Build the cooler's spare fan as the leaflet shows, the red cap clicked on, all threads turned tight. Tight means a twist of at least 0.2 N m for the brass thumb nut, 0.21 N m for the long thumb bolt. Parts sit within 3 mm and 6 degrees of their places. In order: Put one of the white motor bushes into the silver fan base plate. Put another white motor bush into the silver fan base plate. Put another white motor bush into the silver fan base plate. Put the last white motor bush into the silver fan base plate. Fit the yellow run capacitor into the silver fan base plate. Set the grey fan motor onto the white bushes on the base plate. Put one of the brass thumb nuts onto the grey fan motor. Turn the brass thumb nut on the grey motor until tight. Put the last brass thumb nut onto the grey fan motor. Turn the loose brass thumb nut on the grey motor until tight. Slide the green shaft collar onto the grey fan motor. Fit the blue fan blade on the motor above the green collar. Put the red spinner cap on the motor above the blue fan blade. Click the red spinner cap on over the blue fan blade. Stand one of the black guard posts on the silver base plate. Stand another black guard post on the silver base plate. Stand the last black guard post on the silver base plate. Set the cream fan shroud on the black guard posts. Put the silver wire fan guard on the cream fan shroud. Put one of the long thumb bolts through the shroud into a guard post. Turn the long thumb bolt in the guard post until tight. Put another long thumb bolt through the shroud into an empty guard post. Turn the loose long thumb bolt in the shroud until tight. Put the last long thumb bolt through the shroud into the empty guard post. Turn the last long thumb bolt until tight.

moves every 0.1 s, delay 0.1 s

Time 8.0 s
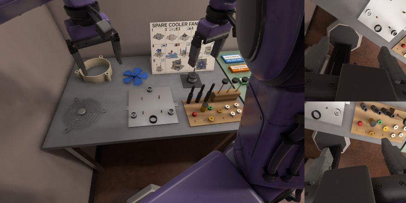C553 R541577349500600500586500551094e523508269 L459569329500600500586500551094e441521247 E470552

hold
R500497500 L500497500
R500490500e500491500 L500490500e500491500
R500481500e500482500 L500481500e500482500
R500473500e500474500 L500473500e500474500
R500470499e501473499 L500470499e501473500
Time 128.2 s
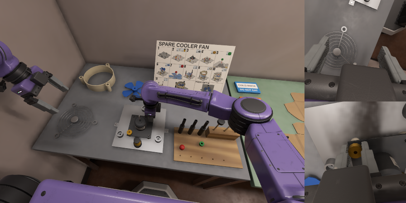C554 R495664336500600500492500400024e566589296 L411607321538593502505500400094e366587247 E508554

R500501500500566500500
R500501500500568500500
R500501500500569500500e497488502
R500501500500569500500
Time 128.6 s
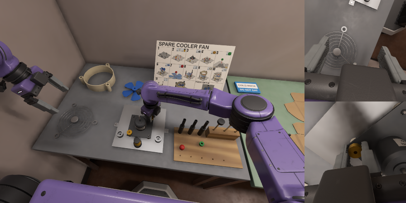C554 R495665336500600500432500427024e565585297 L411607321538593502505500400094e366587247 E508554

R500501500500569500500e498490501
R500501500500568500500
R500501500500568500500
R500501500500569500500e494486501
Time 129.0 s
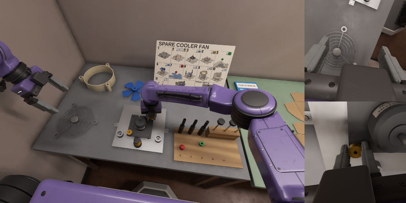C554 R495664336500600500400500503024e564581297 L411607321538593502505500400094e366587247 E508554

R500501500500569500500
R500501500500569500500
R500501500500569500500e492485500
R500501500500569500500
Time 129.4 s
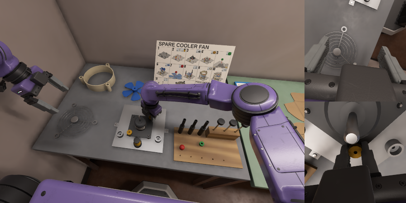C554 R495665336500600500436500577024e561575298 L411607321538593502505500400094e366587247 E508554

R500501500500569500500e492486499
R500501500500568500500
R500501500500568500500e488486499
R500501500500569500500
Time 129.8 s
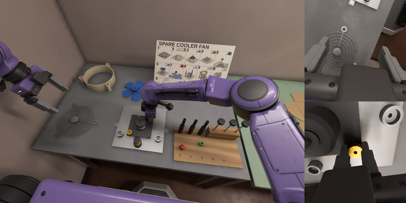C554 R495664336500600500516500599024e558569297 L411607321538593502505500400094e366587247 E508554

R500501500500569500500
R500501500500569500500e485485497
R500501500500568500500
R500501500500568500500
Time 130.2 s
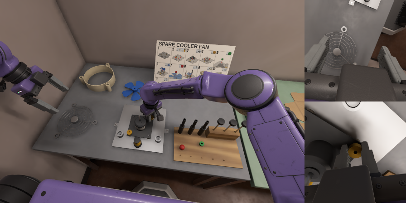C554 R495665336500600500585500553024e553563296 L411607321538593502505500400094e366587247 E508554

R500501500500569500500e482486495
R500501500500569500500
R500501500500569500500e487492496
R500501500500568500500e492495497
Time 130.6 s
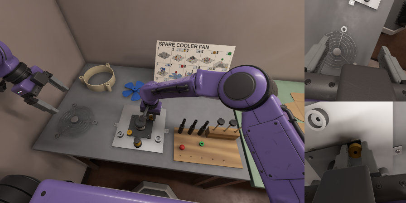C554 R495665336500600500596500471024e547558294 L411607321538593502505500400094e366587247 E508554

R500501500500569500500e495499499
R500500500500568500500
R500500500500569500500
R500500500500565500500
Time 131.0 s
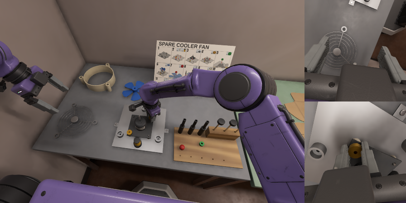C554 R495665336500600500541500409024e544556293 L411607321538593501505500400094e366587247 E508554

R500500500500545500500e487494495
R500500500500522500500
hold
hold
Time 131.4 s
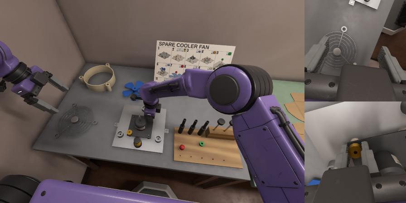C554 R495665336500600500482500402024e539554291 L411607321538593502505500400094e366587247 E508554

hold
R500500500500476500512
R500500500500453500500
R500500500500435500500e520511508
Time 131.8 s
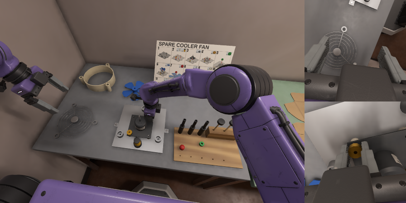C554 R495665336500600500487500401024e539554291 L411607321538593501505500400094e366587246 E508554

R500500500500432500500
R501500500500432500500
R501500500500432500500e520514507
R500501500500432500500
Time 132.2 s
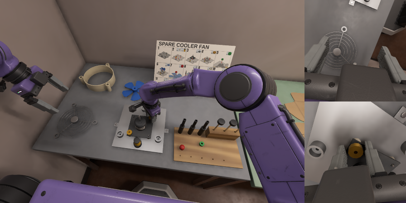C554 R495665336500600500564500423036e545558294 L411607321538593501505500400094e366587246 E508554

R500500500500432500500e519517506
R500500500500432500500
R500500500500432500500e516517504
R500500500500432500500
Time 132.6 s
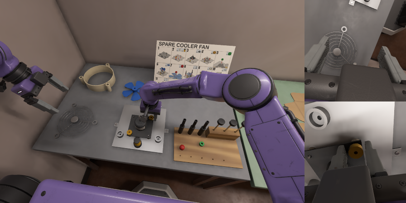C554 R495665336500600500600500496036e552563296 L411607321538593501505500400094e366587246 E508554

R500500500500432500500e515519503
R501500500500432500500
R500500500500432500500
R500500500500432500500e510516501
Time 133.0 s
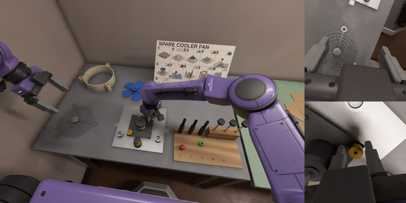C554 R495665336500600500569500572036e557569297 L411607321538593502505500400094e366587247 E508554

R500500500500432500500
R500500500500432500500e509517500
R500501500500432500500
R500500500500432500500e508516499
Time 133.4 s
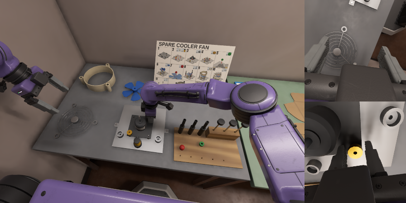C554 R495665336500600500492500600036e561575297 L411607321538593501505500400094e366587246 E508554

R500500500500431500500
R500500500500431500500e508516498
R500500499500432500500
R500500499500432500500e506515498
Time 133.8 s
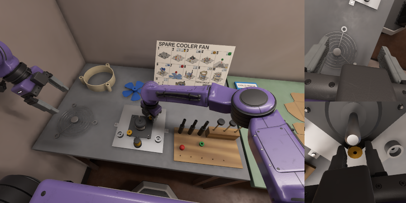C554 R495665336500600500420500559036e563580297 L411607321538593501505500400094e366587246 E508554

R500500500500432500500
R501501500500432500500e503515498
R501500500500432500500
R500500500500432501500e503513498
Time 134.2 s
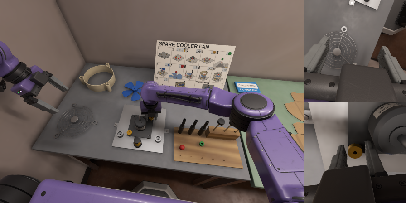C554 R495665336500600500402500480036e565585297 L411607321538593501505500400094e366587246 E508554

R500500500500431501500
R500500500500431500500e503513497
R500500500500435500500
R500500500500455500500
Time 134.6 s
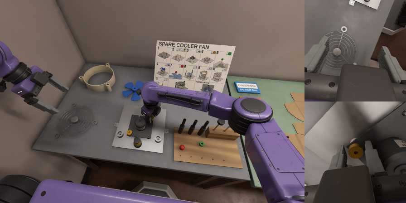C554 R495665336500600500451500413036e566589296 L411607321538593501505500400094e366587246 E508554

hold
hold
hold
R500500499500524500482e501498500
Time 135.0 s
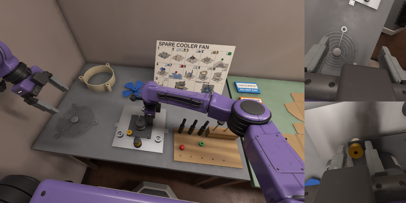C554 R495665336500600500488500401036e566591295 L411607321538593501505500400094e366587246 E508554

R500500500500547500500
R500500500500564500500e499491502
R500500500500567500500
R500500500500568500500e498490502
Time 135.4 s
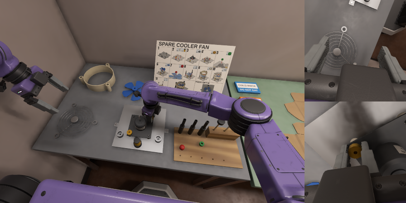C554 R495665336500600500446499416024e566589296 L411607321538593501505500400094e366587247 E508554

R500500500500568500500
R500500500500568500500e497490502
R500500500500568500500
R500500500500568500500e496489502
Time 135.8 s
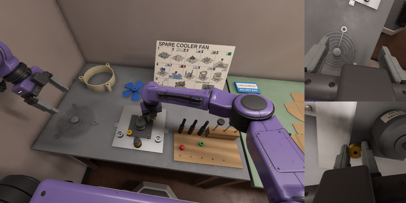C554 R495665336499600500401499483024e565585297 L411607321538593501505500400094e366587247 E508554

R500500500500568500500
R500500500500568500500e496487501
R500500500500568500500
R500500500500568500500e494487501
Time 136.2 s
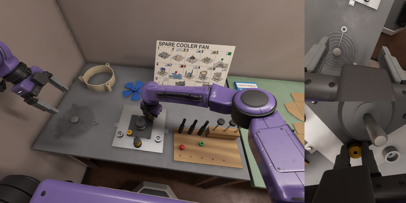C554 R495665336500600500422499562024e563580297 L411607321538593502505500400094e366587247 E508554

R500500500500568500500
R499500500500568500500e493487500
R499500500500568500500
R499500500500568500500e490487500
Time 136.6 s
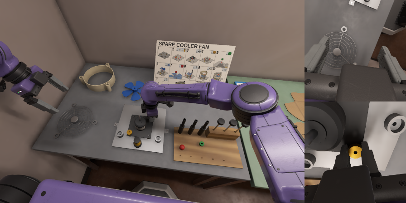C554 R495665336500600501495499600024e561575298 L411607321538593502505500400094e366587247 E508554

R499500500500568500500
R500500500500568500500
R500500500500568500500e489484498
R500500500500568500500
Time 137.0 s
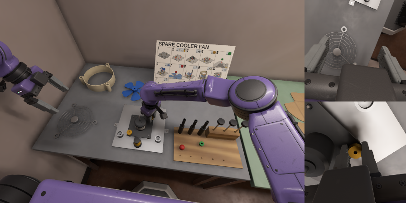C554 R495665336500600500571500571024e557569297 L411607321538593501505500400094e366587247 E508554

R500500501500568500500
R500500501500568500500e485486497
R500500501500568500500
R500500501500568500500
